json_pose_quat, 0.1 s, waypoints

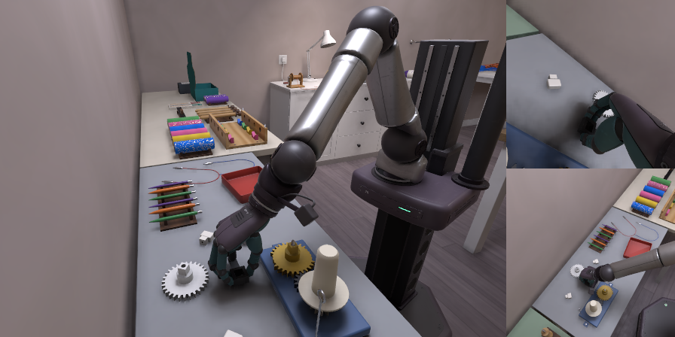R 651 22 24, 0 0 -100, 96 -29 0, 25, tips 15 26 125, 24 66 125, 6 66 125, -10 42 56, -22 42 51. Camera 858 360 435, -53 -73 -43, -81 59 -1
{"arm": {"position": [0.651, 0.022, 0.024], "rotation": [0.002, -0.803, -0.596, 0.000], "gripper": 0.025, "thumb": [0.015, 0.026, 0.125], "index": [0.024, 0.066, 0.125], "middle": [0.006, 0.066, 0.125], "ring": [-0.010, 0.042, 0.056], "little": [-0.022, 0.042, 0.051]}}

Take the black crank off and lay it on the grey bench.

{"arm": {"position": [0.651, 0.023, 0.016], "rotation": [0.002, -0.803, -0.596, -0.001], "gripper": 0.010, "thumb": [0.017, 0.049, 0.118], "index": [0.022, 0.055, 0.122], "middle": [0.006, 0.056, 0.122], "little": [-0.021, 0.041, 0.051]}}
